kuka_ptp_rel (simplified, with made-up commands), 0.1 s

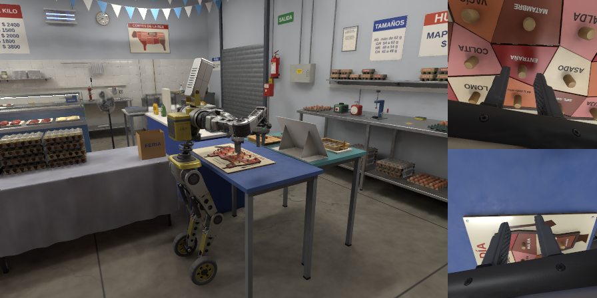R joints 85 85 -74 122 -84 100 116, 334 -359 175, 0 0 -100, -98 -20 0, 34. L joints 83 4 -97 97 -98 84 -90, 343 -66 53, 0 0 -100, 9 100 0, 34. Torso joints 429. Base. Camera -660 -1717 629, 46 85 -27, 88 -48 -2

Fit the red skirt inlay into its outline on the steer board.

L: PTP_REL {A1 1.05, A2 2.07, A3 0.92, A4 2.25, A5 1.05, A6 0.84, A7 0.03}
